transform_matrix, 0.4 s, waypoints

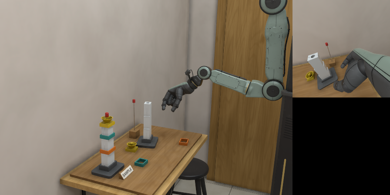R 458 273 187, -6 62 -78, 99 -8 -15, 33, tips 19 20 149, 19 92 150, 8 52 89, -14 48 80. Camera -685 1493 702, 71 -65 -27, -68 -74 1
matrix: 0.156 0.986 -0.065 0.458 0.776 -0.082 0.625 0.273 0.610 -0.148 -0.778 0.187; gripper: 0.033; thumb: 0.019 0.020 0.149; index: 0.019 0.092 0.150; middle: 0.008 0.052 0.089; ring: -0.014 0.048 0.080

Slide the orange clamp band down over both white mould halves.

matrix: -0.221 0.933 -0.285 0.422 0.734 0.351 0.582 0.220 0.643 -0.081 -0.762 0.120; index: 0.020 0.092 0.150; middle: 0.008 0.052 0.088
